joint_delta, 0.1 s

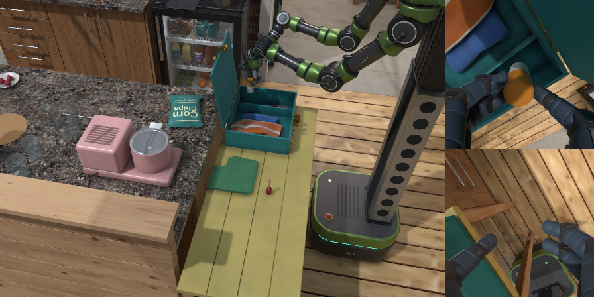R joints 18 14 83 46 -81 95, 612 -294 141, 21 5 -98, -45 -88 -14, 52, tips 0 -35 145, 12 34 146, -12 34 146. L joints -24 30 69 14 -61 159, 650 -58 190, 0 0 -100, 74 -68 0, 24, tips 0 21 145, 12 -21 146, -12 -19 146. Torso joints 760. Base. Camera 447 1648 1472, 14 -68 -72, -98 -19 -1

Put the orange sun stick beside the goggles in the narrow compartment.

R495532456555461397501t500501500i500500500m500500500 L495502480499520501485t500490497i500511496m500507498 B500500500
